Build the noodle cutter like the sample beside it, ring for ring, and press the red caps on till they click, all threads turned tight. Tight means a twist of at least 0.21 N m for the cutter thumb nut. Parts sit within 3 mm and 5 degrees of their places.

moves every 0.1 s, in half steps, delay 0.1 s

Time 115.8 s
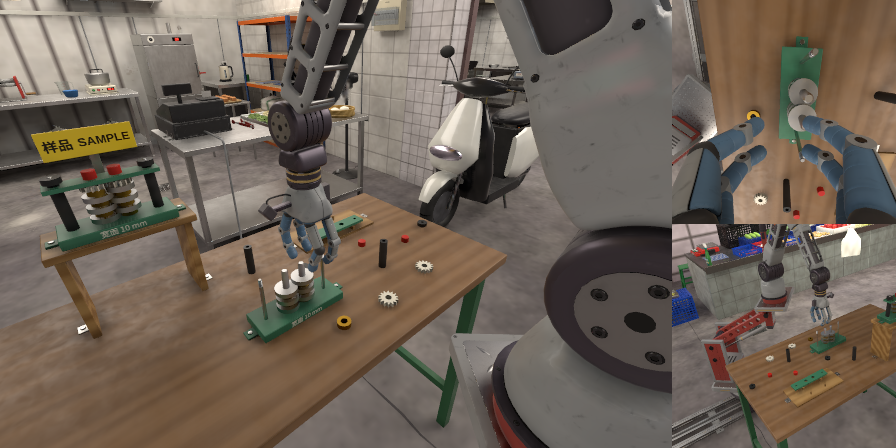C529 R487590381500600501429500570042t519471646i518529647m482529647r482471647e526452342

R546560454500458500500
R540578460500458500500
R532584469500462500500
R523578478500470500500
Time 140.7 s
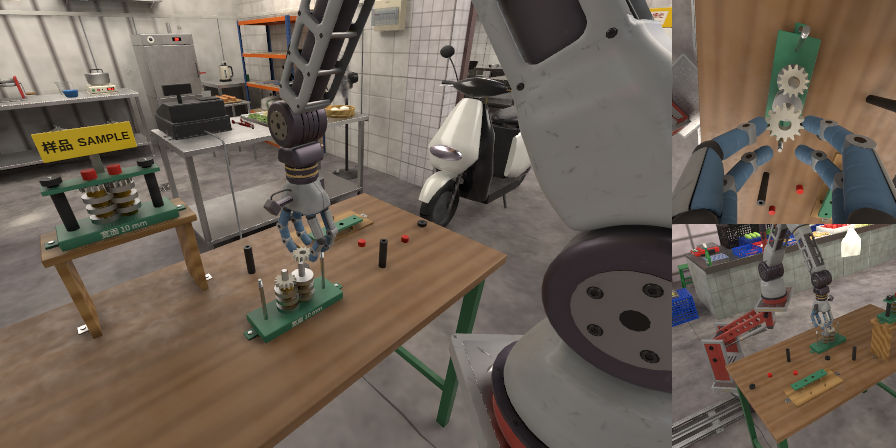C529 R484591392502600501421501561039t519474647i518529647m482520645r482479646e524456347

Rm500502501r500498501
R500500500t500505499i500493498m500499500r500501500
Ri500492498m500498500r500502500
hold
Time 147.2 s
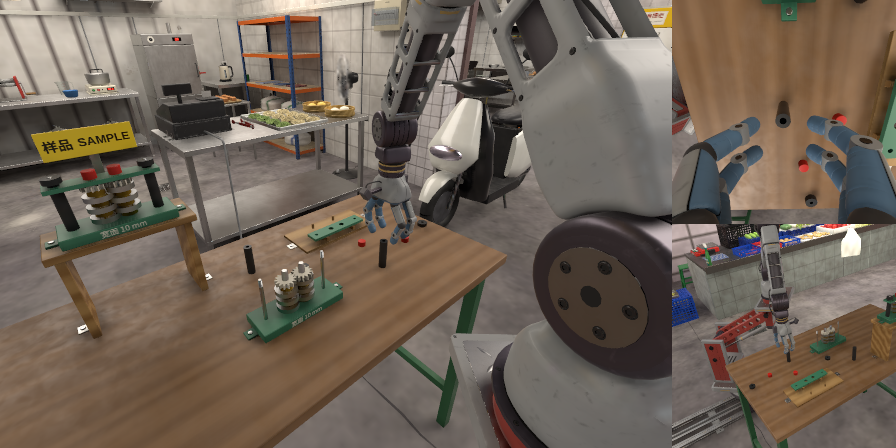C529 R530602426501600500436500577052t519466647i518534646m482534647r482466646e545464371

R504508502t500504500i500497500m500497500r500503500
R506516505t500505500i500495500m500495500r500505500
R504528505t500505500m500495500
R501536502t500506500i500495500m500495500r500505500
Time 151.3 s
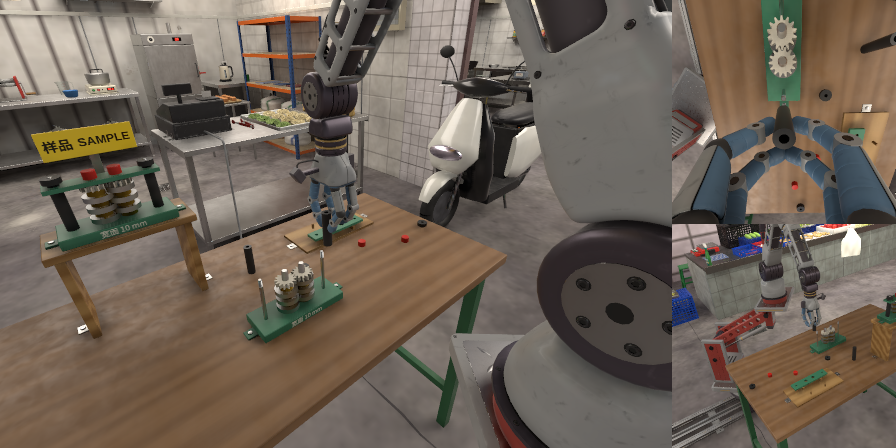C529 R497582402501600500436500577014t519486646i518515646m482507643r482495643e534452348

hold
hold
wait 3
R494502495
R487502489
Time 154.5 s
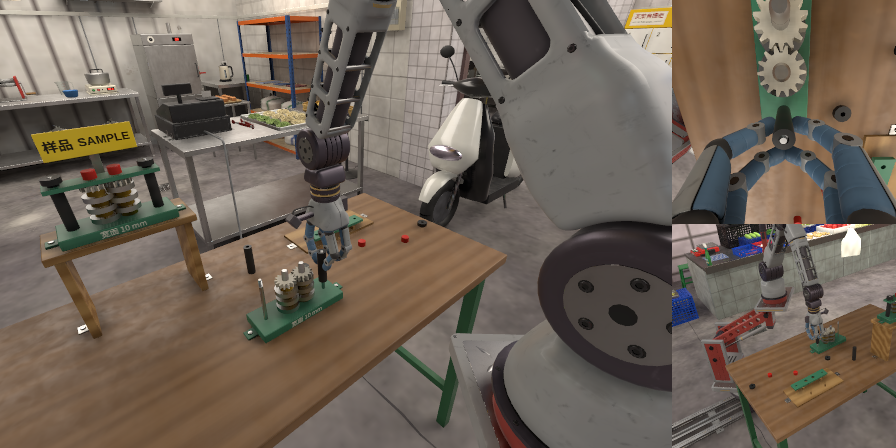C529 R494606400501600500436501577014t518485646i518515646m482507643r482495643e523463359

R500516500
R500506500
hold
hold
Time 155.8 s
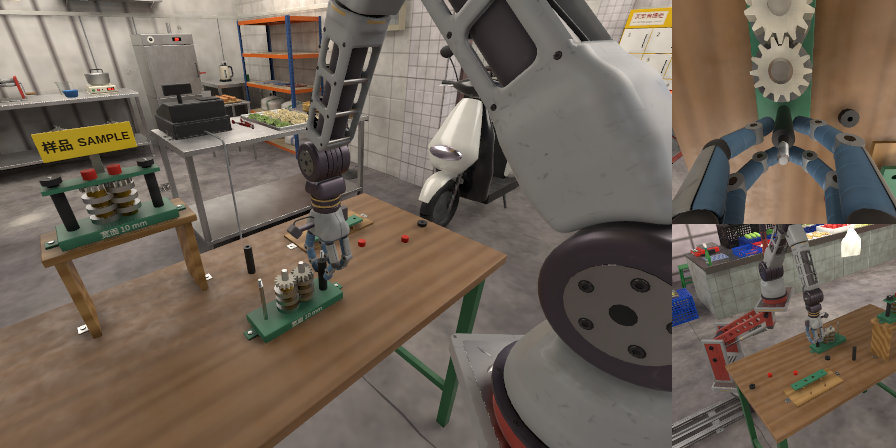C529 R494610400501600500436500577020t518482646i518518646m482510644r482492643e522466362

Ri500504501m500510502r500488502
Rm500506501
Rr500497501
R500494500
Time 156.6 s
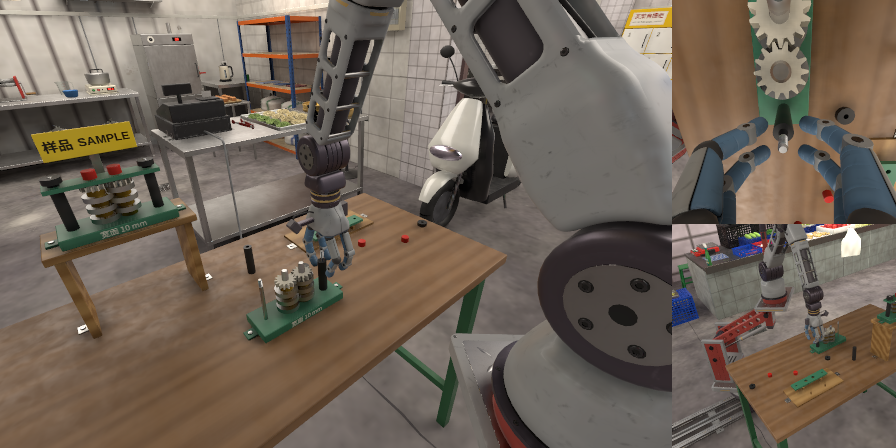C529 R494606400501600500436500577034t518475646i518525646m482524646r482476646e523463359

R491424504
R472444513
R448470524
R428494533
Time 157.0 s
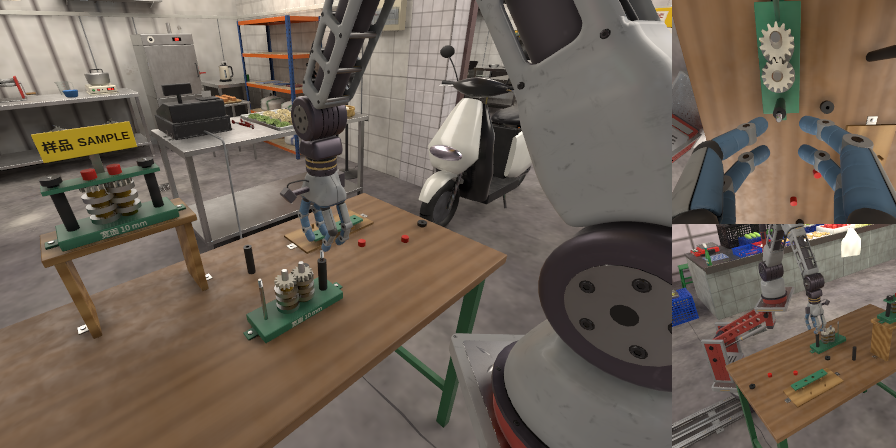C529 R493591400501600501436500577034t518475646i518525646m482524646r482475646e528456351

R417510539
R412522542
R411530541
R412534540
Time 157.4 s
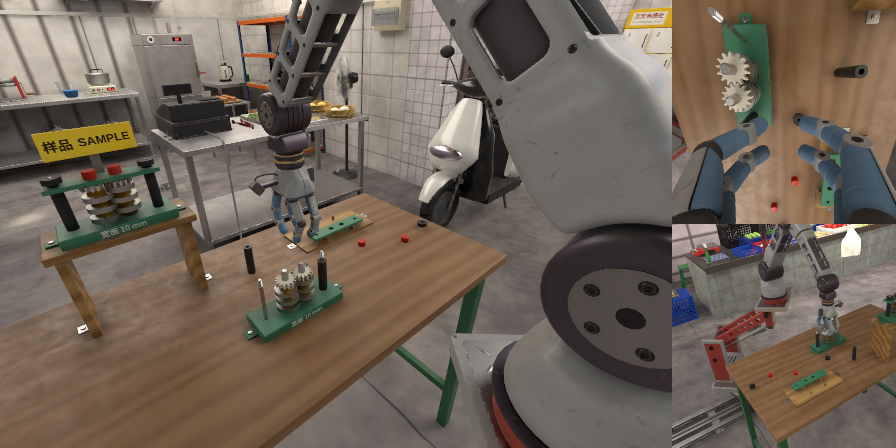C529 R474591409501600500436501577034t518475646i518525646m482524646r482475646e518464357

R414536541
R420534539
R429530532
R446524525
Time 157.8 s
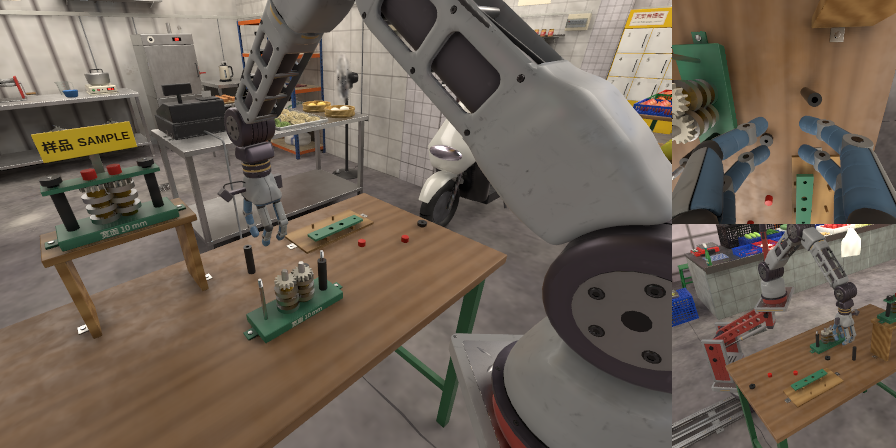C529 R456598418501600500436501577034t518475646i518525646m482524646r482475646e506478364

R465516516
R482508509
R492504503
R498502501
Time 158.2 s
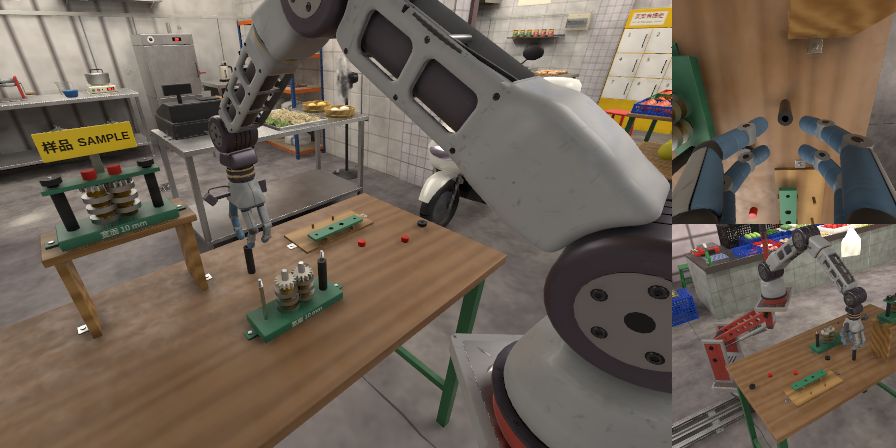C529 R447602421501600500436501577034t518475646i518525646m482524646r482475646e501486366

hold
hold
hold
R501522502
R502542503
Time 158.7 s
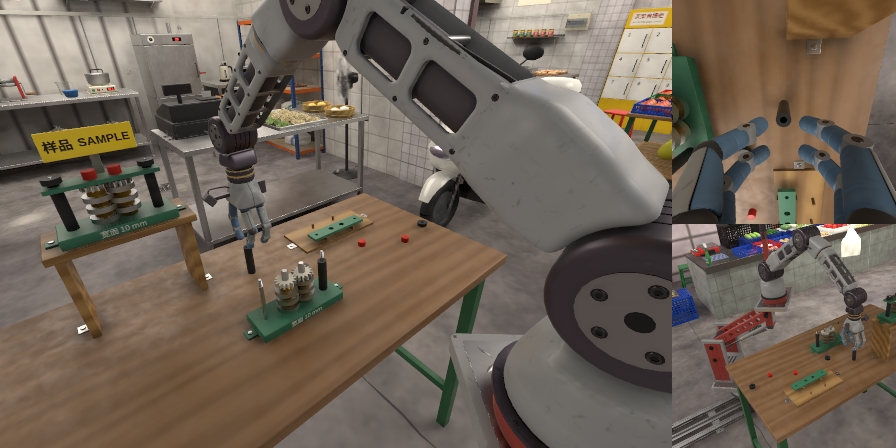C529 R447603422501600500436500577034t518475646i518525646m482524646r482475646e501486366

R502548503
R501542502
R500534500
R500524500
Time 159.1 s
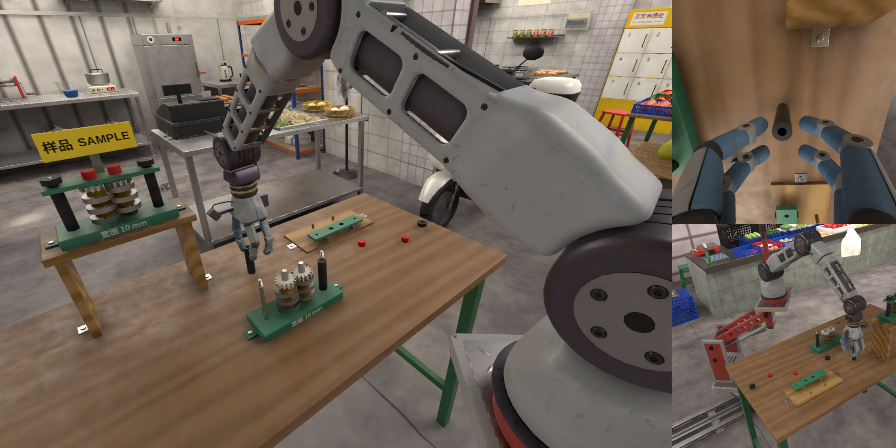C529 R447612422501600500436501577034t518475646i518525646m482524646r482475646e499491369

R500510500
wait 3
Rt500501500i500499500m500499500r500501500
Rt500505500i500495500m500496500r500505500
Rt500508500i500492500m500493500r500508500
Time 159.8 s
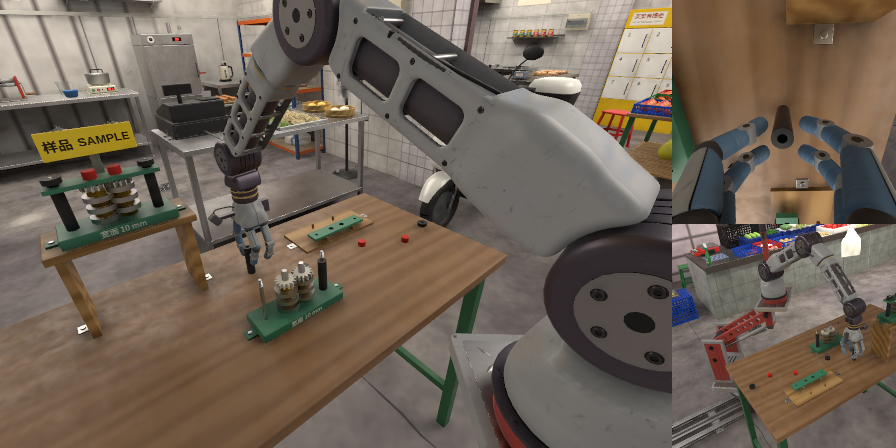C529 R447614422501600500436500577034t518475646i518525646m482524646r482475646e499493370

Rt500510500i500490500m500490500r500510500
Rt500501500i500497500m500498500r500503500
Rt500505498i500492497m500492497r500508497
Rt500509497i500487495m500489496r500512496
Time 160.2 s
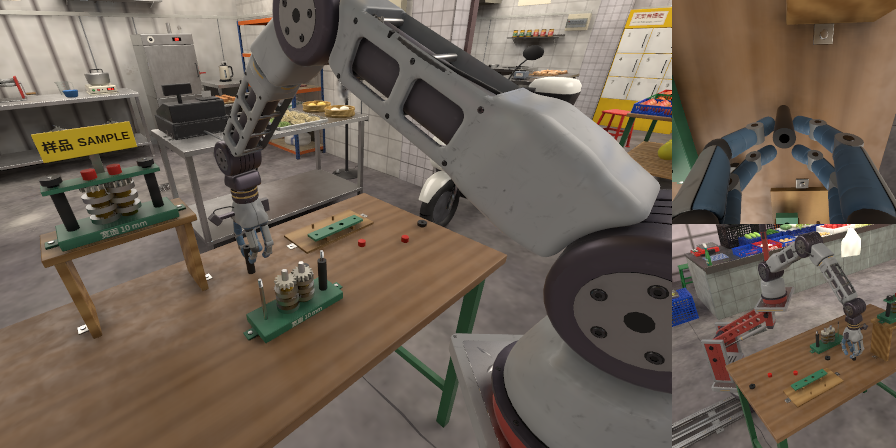C529 R447614422501600500436500577018t518483647i518517647m482516646r482484646e499493370

Rt500511496i500485494m500487495r500513495
R500498500i500486495m500491497
R499488498i500486495r500505498
R500470497500496500500t500510497
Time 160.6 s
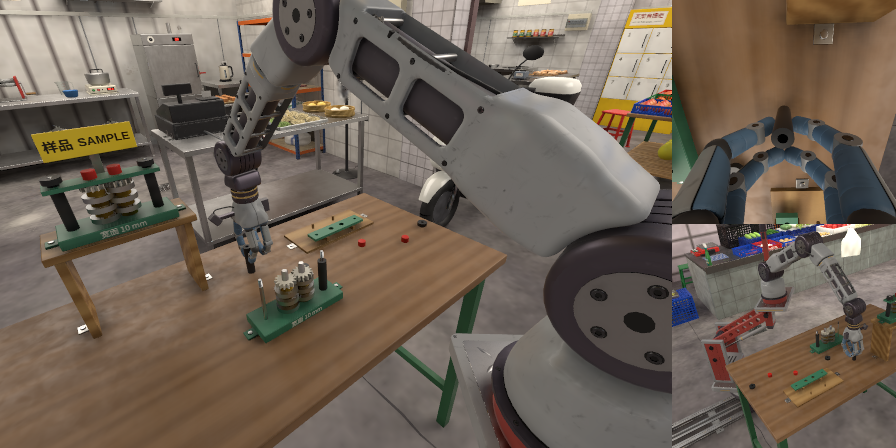C529 R447614422501600500436500577014t518485646i518515646m482506642r482494643e499493370

R502444489500474500500
R502426479500446500500
R504426468500422500500
R506434461499408498500
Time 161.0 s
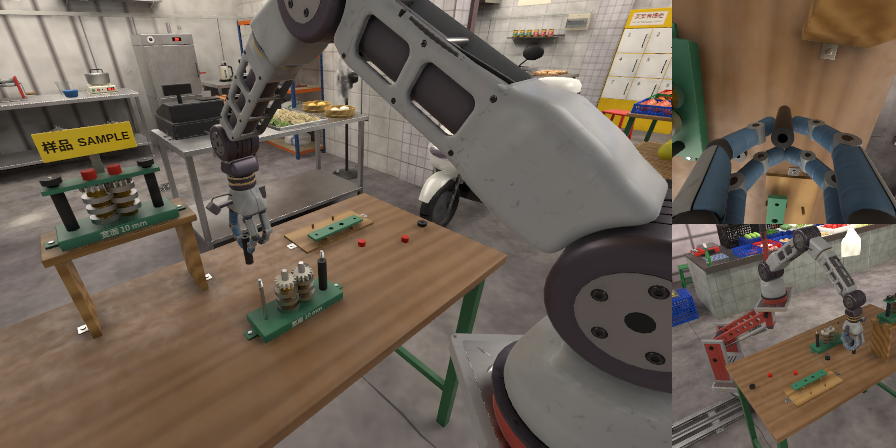C529 R447604419500600501422500562014t519485646i518515646m482506643r482494643e501485366

R505446456499402498500
R504454452500400500500
R506462451500400500500
R506466451499400498500
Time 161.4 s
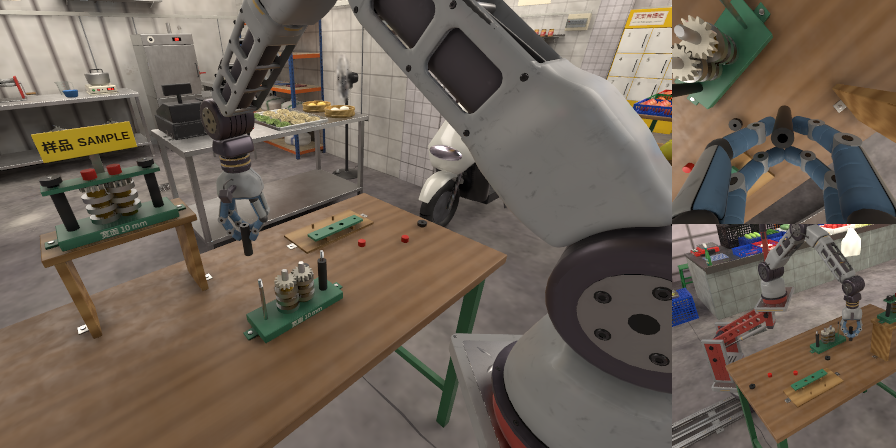C529 R449591410500600501400500495014t519485646i518515646m482506643r482494643e505474357

R506474448499400498500
R507476445499400498500
R507480442499400498500
R507482438500400500500
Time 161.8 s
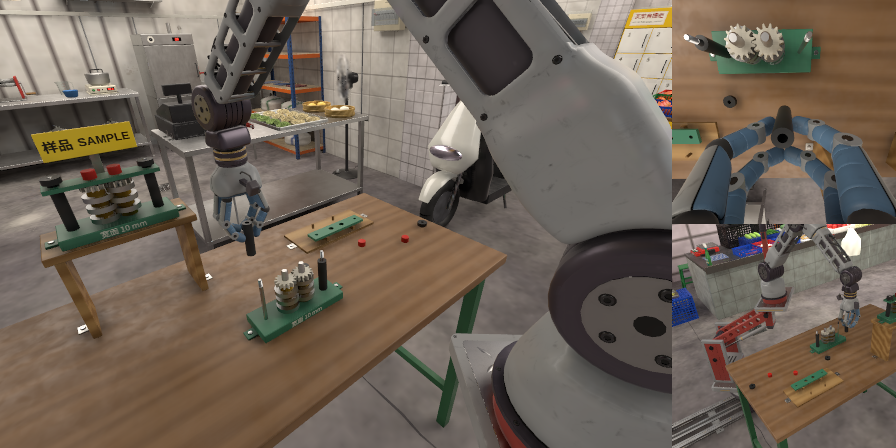C529 R450585399500600501430500428014t519485646i518515646m482506643r482494643e508466350

R509486431500400500500
R509488424499402498500
R509492421499422498500
R510496426497446500500
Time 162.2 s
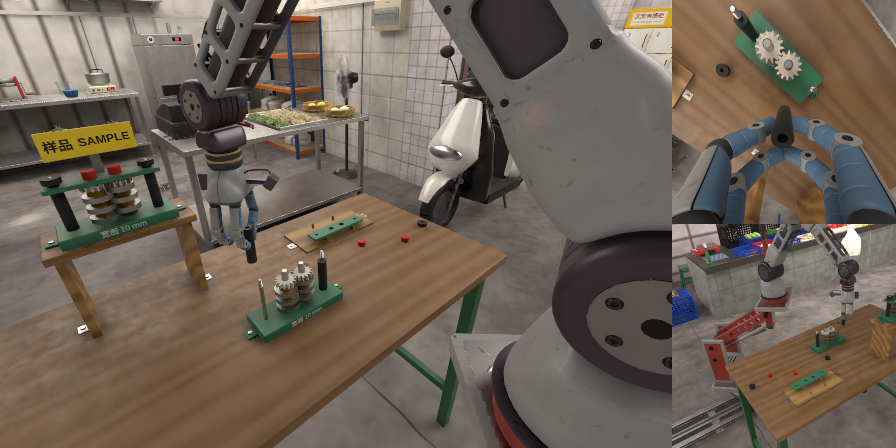C529 R452582384499600501498501400014t519485646i518515646m482506643r482494643e511459341

R507500445497472500500
R504502468500490500500
R501502484
R501500494
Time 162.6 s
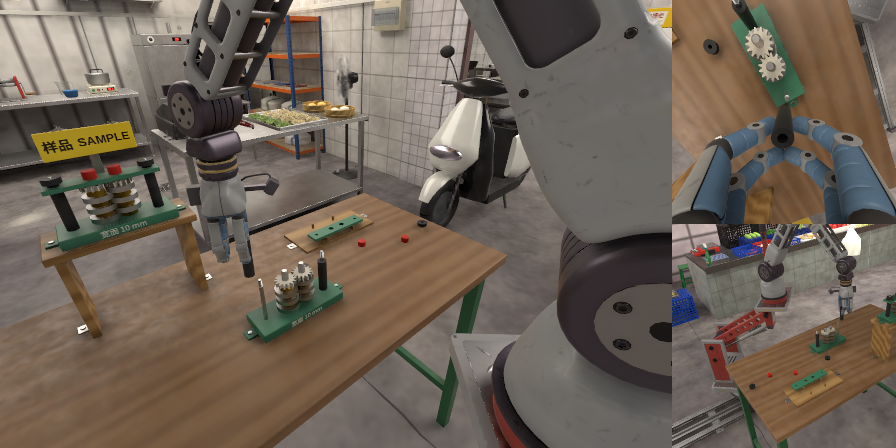C529 R453582372499600500524500403014t519485646i518515646m482506643r482494643e513456335

hold
hold
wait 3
R510500503
R518502504
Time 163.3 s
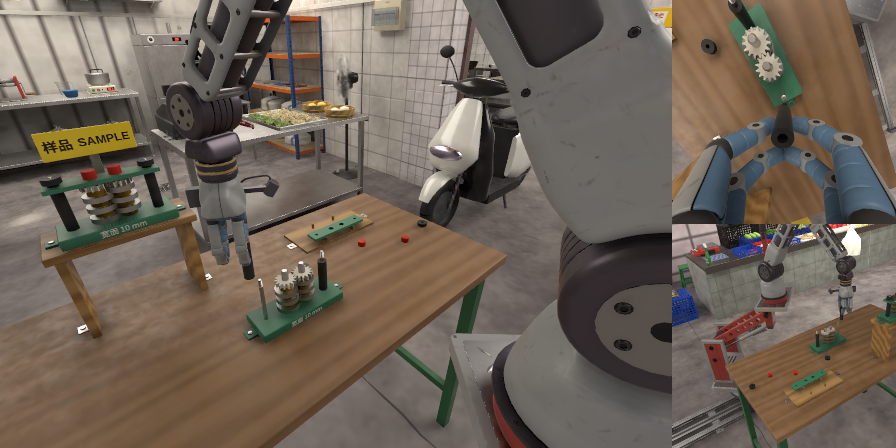C529 R454582371499600500523500403014t519485646i518515646m482506643r482494643e513455334

R519504506
R515506504
R510506503
R506508501
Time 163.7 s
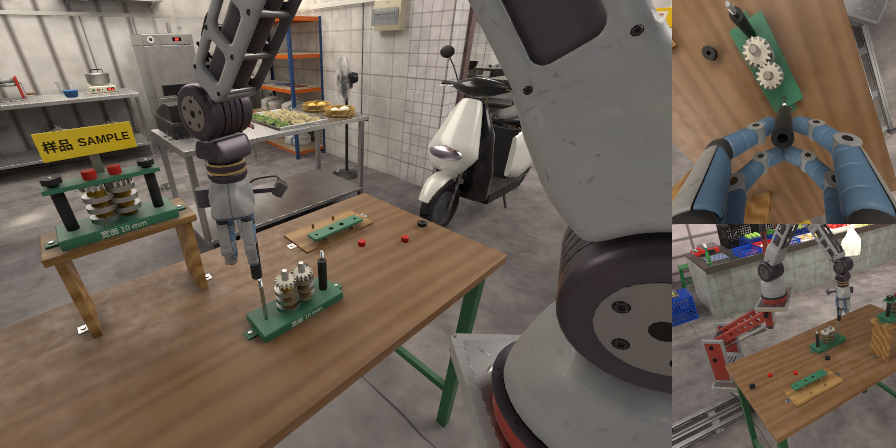C529 R457582372499600500523500403014t519485646i518515646m482506643r482494643e515455335

R503508500
R500506500
R500508500
R500510500
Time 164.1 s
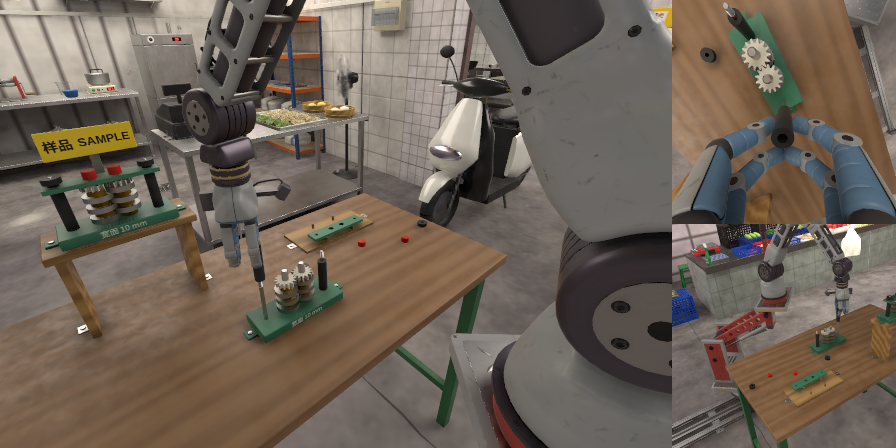C529 R458584372499600500523500403014t519485646i518515646m482506643r482494643e515455335

hold
hold
hold
R500510500
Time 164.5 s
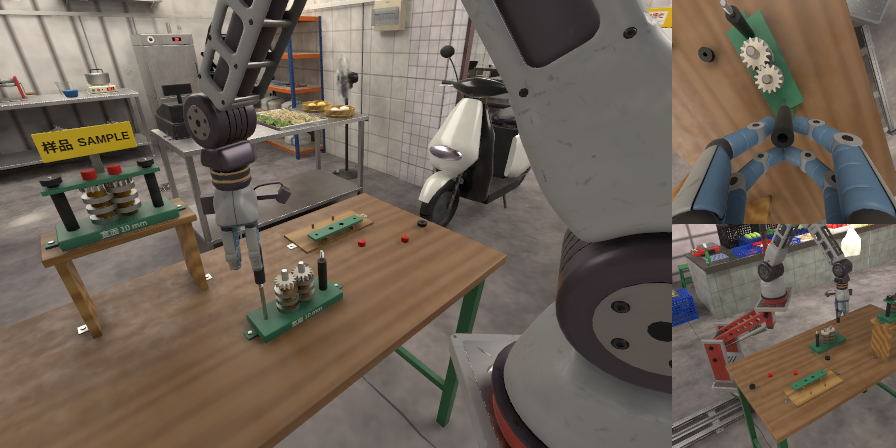C529 R458585372499600500523500403014t519485646i518515646m482506643r482494643e514456336

R500518500t500510495i500486495
R500520500
R500516500
hold
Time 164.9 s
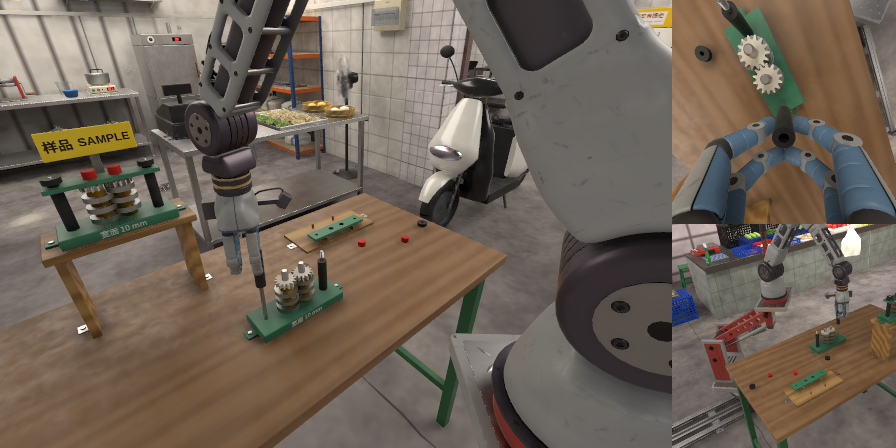C529 R458588372499600500523500403014t519486646i518515646m482506643r482494643e512457337

hold
hold
R499524498
R500548497
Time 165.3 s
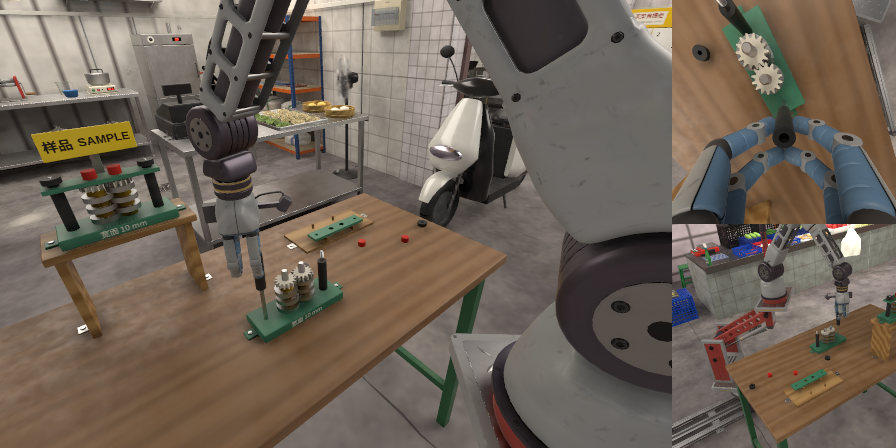C529 R458589372499600500523500403014t519486646i518515646m482506643r482494643e512457337

R500564497
R502566499
R500562500
R502548499
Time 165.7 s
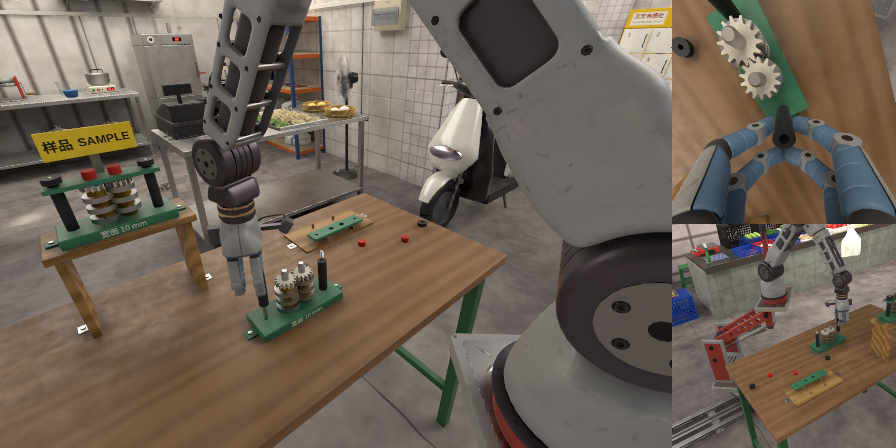C529 R458602372499600500523500403014t519485646i518515646m482506643r482494643e505463341

R502530499
R500516500
hold
R500502500
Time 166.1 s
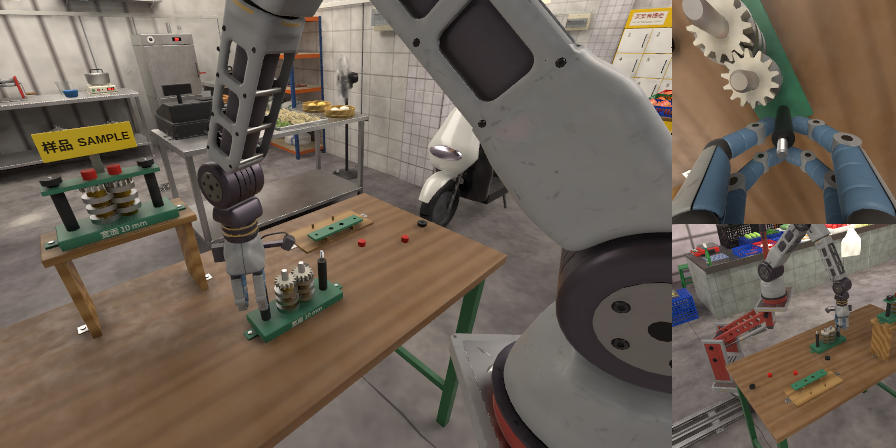C529 R458609372499600500523500403014t519485646i518515646m482506643r482494643e502468344

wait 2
Rt500505498i500493498m500498499r500502499
Rt500501500i500499500m500499500r500501500
Rt500499500i500501500m500501500r500499500
hold
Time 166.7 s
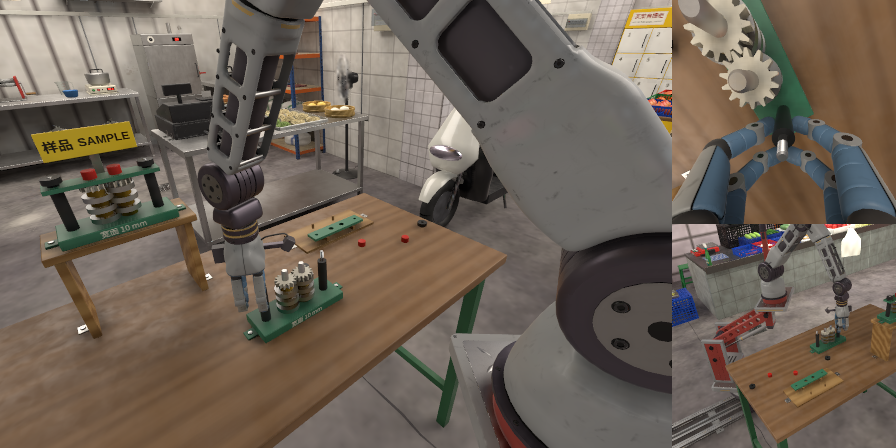C529 R458609372499600500523500403015t519484646i518516646m482507643r482493643e502468344

Rt500499500i500501500m500501500r500499500
Rm500502500r500499500
Rt500495500i500504500m500506501r500495501
Rt500491500i500508500m500513502r500486502
Rt500489500i500511500m500517503r500482503
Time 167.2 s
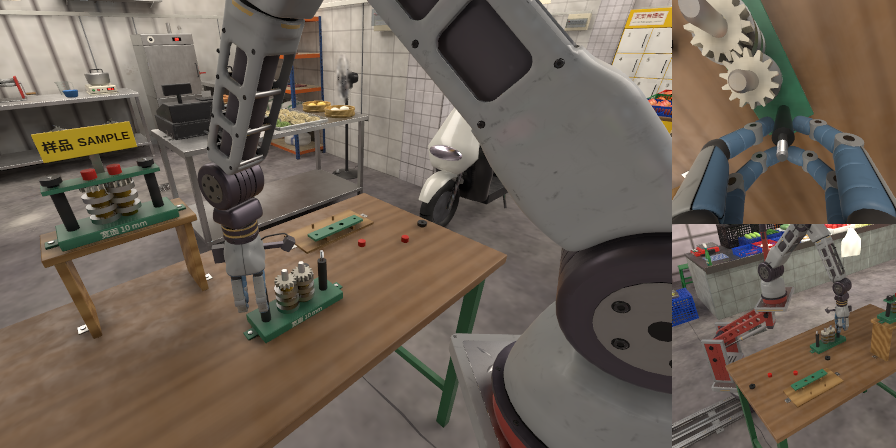C529 R458609372499600500523500403020t519482646i518518647m482510643r482491643e502468344

Rt500489500i500512500m500518502r500482502
Rt500489500i500512500m500516501r500484501
Rt500493500m500511501
hold
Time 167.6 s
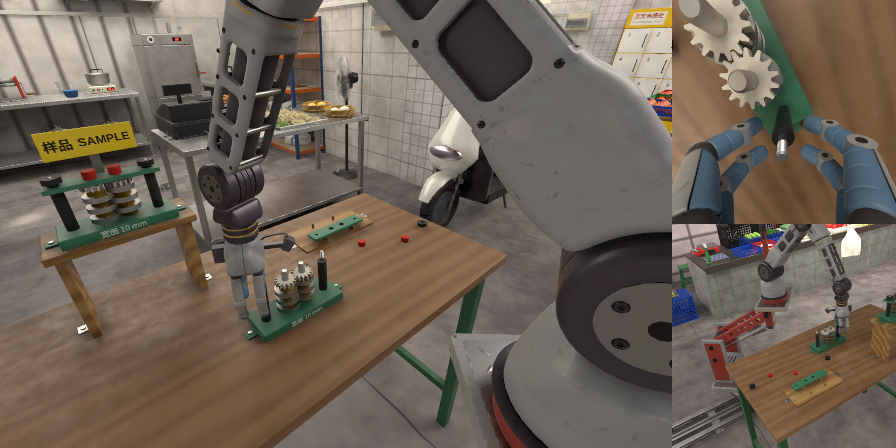C529 R458609372499600500523500403048t519467646i518531647m482530646r482470646e502468344

hold
R500492500
R500480500
R502458499
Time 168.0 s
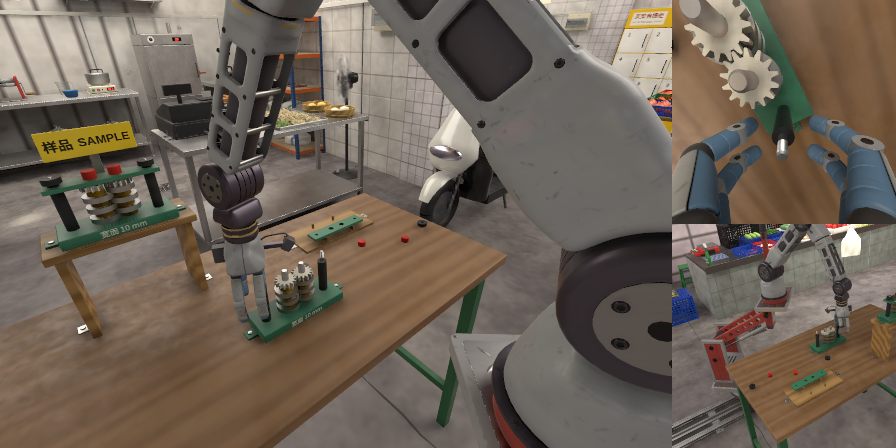C529 R458609372499600500523500403056t519464646i518536647m482536647r482465646e502467344

R500434500
R504424509
R510438527
R522456551500510500500
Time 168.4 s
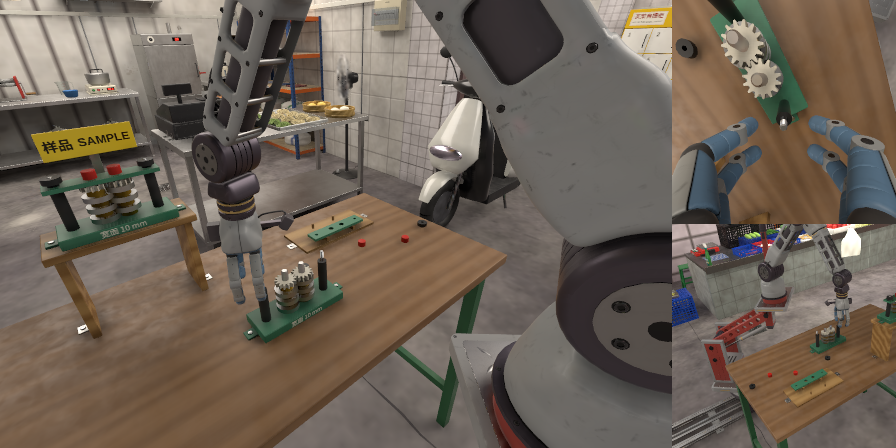C529 R458596372499600500523500403056t519464646i518536647m482536647r482465646e509460340

R534472577500530500500
R539484593500552500500
R541496596500570500500
R541504596500584500500
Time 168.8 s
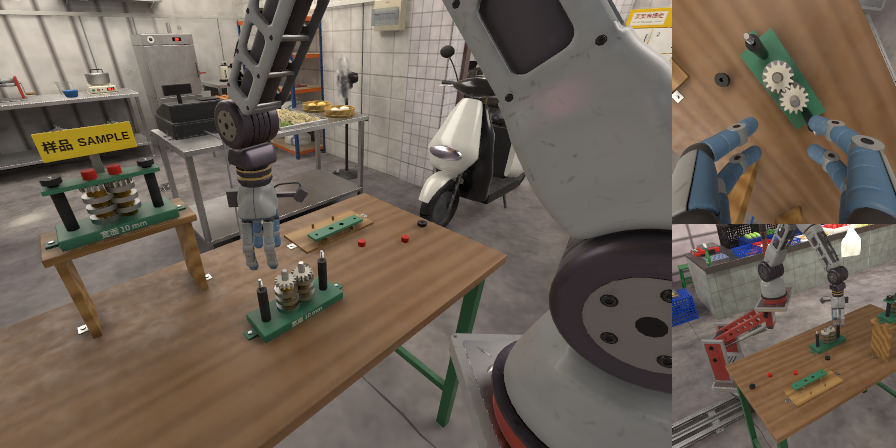C529 R465589388499600500502500400056t519464646i518536647m482536647r482465646e515459345

R541510596500594500500
R540516592502598499500
R540518588502600499500
R538520586502600499500
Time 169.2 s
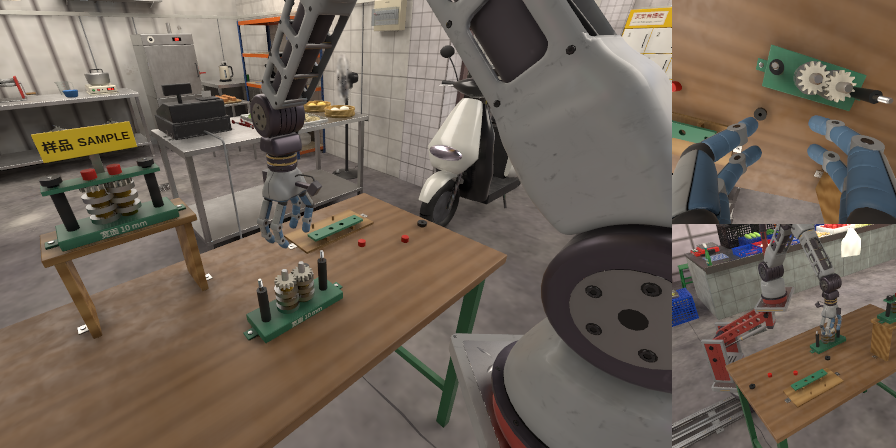C529 R474591408499600500439500421056t519464646i518536647m482536647r482465646e519463356

R537524584502602499500
R536526583501602502500
R536530586501600502500
R538532589502600499500
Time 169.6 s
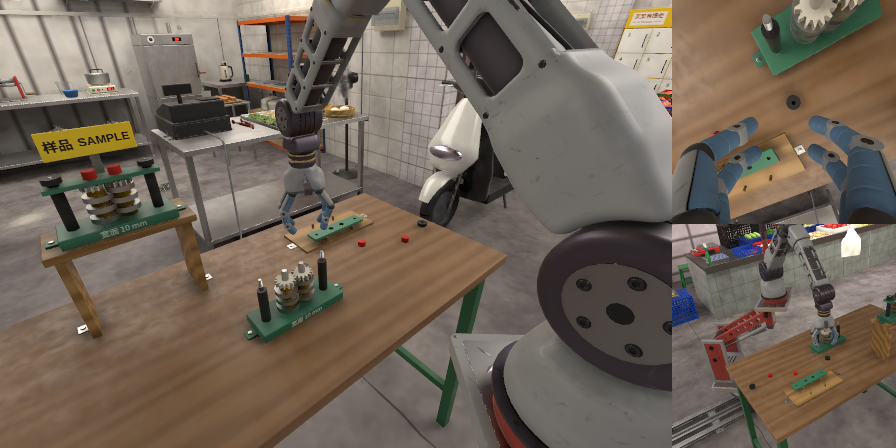C529 R482596427500600500401500486056t519464646i518536647m482536647r482465646e521471368

R538538589502596499500
R539540590503588500500
R538542589501578502500
R536542583500560500500
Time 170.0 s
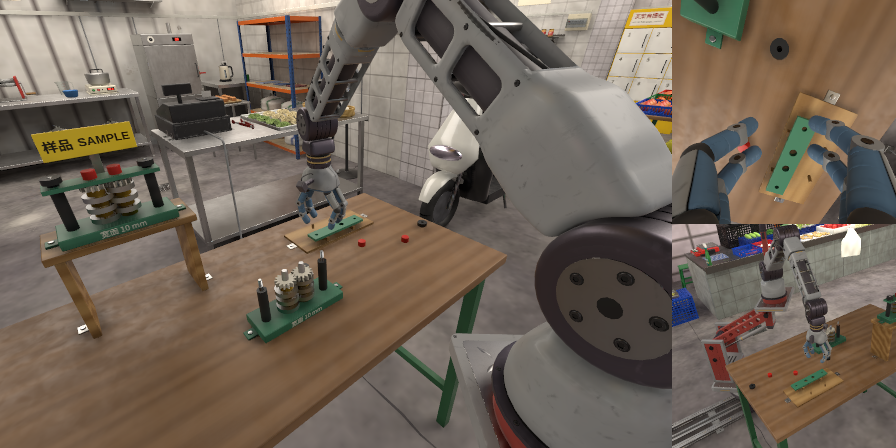C529 R490604446501600500416501554056t519464646i518536647m482536647r482465646e524483380

R535538574502536499500
R525530558502516499500
R514520537
R507512520
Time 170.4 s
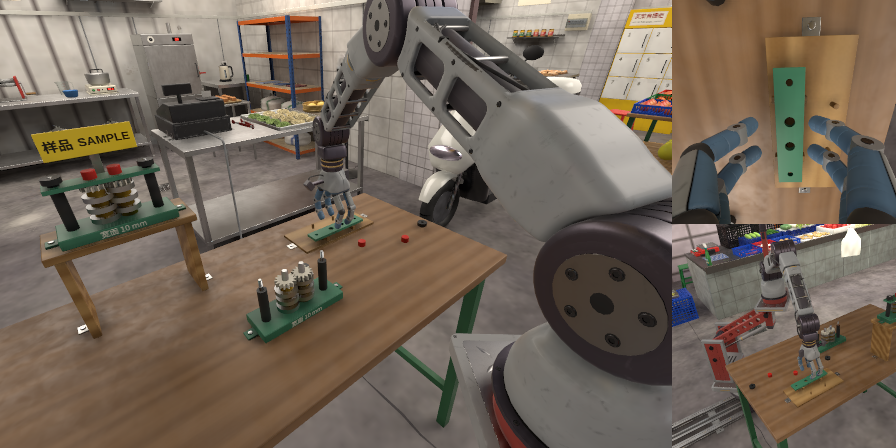C529 R497612462501600500436501577056t519464646i518536647m482536647r482465646e527496391

R503504508
hold
R500500500
hold
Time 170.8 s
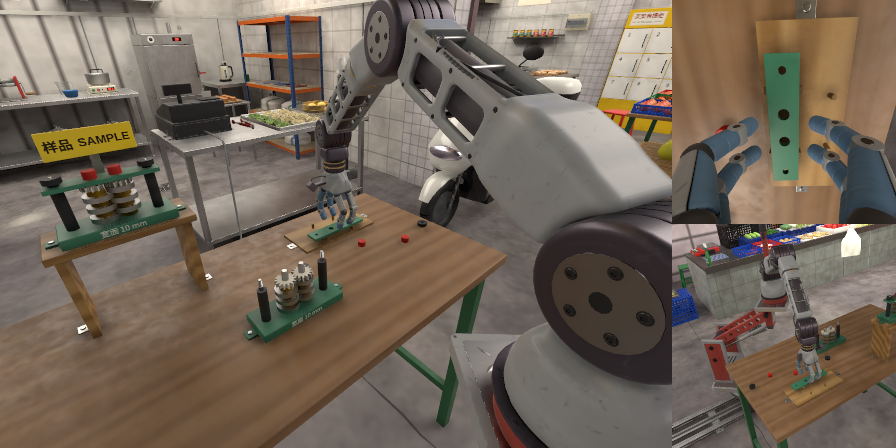C529 R498613465501600500436501577056t519464646i518536647m482536647r482465646e528499392

hold
R497516500
R496532498500498500500
R497532500
R500520500
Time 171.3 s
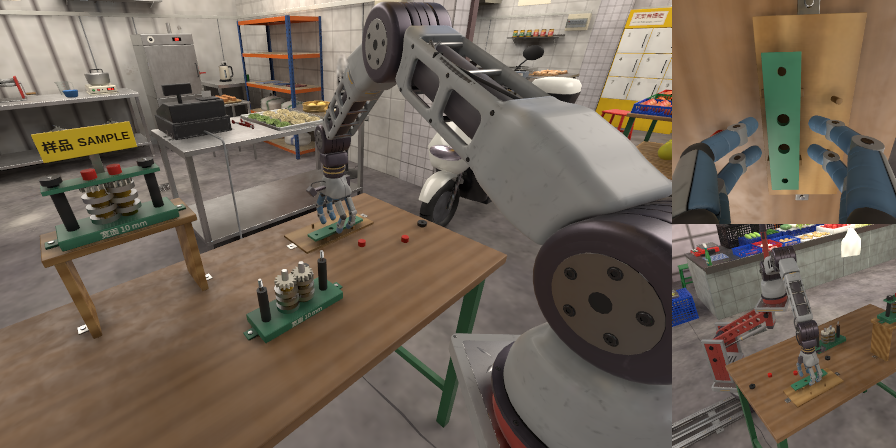C529 R498618465501600500436501577056t519464646i518536647m482536647r482465646e527501393

R500510500
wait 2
Rt500502500i500498500m500498500r500501500
Rt500505500i500495500m500495500r500505500
Rt500508500i500491500m500491500r500508500
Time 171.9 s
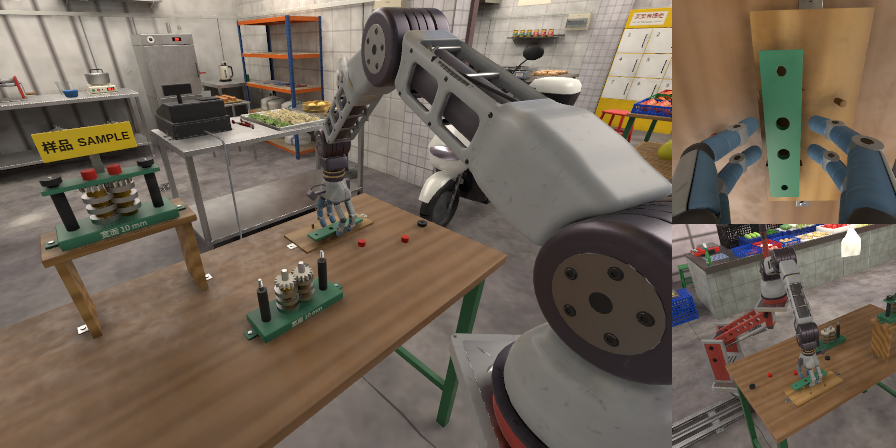C529 R498620465501600500436501577054t519465646i518535647m482535647r482465646e527503394

Rt500510500i500489500m500489500r500510500
Rt500502500i500497499m500497499r500502500
Rt500509498i500487496m500487496r500513497
Rt500517494i500476491m500476491r500524492
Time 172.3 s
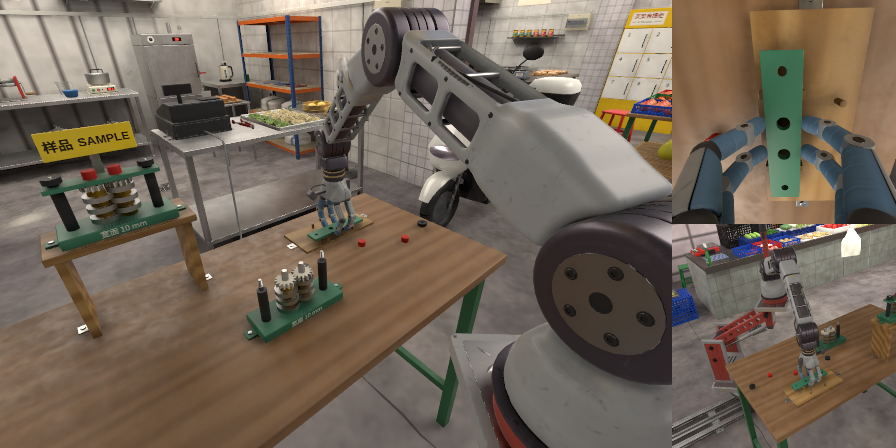C529 R498620465501600500436501577039t519472647i518527646m482527646r482472646e527503394

Rt500523491i500469487m500469487r500532487
R500498500
R498486497
R495470489t500520493
